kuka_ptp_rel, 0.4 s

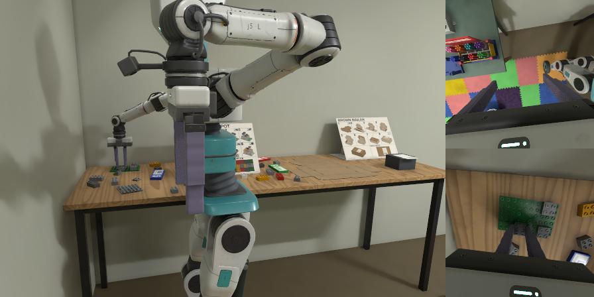R joints 67 71 -95 39 107 -68 60, 377 -700 808, 0 1 -100, -100 8 0, 31. L joints 53 130 -55 106 113 -89 -18, 186 597 1091, 0 0 -100, 0 -100 0, 128. Torso joints 401. Base. Camera 253 1077 1257, -25 -95 -20, -97 25 1

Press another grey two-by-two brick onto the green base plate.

R: PTP_REL {A1 0.06, A2 0.81, A3 0.09, A4 1.37, A5 -0.21, A6 0.30, A7 0.50}
R: GRIP(43.7)
L: PTP_REL {A1 0.06, A2 0.02, A3 -0.16, A4 -0.03, A5 -0.01, A6 0.09, A7 -0.11}
